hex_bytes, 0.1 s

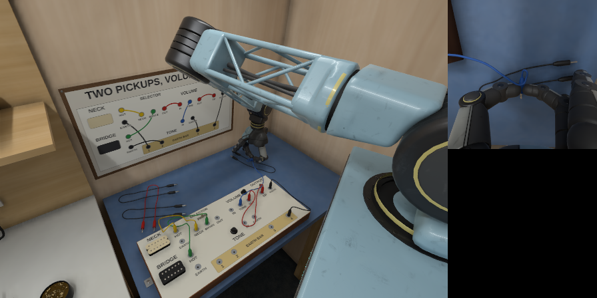R 151 694 880, -1 100 0, -60 0 80, 1, tips 0 -14 157, 30 107 171, 0 10 160, -30 96 176. Base. Camera 724, 1 59 81, 100 -2 0

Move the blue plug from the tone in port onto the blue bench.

7F97FB7E88008007B9FFF800800800800800800800800800800800800800800800
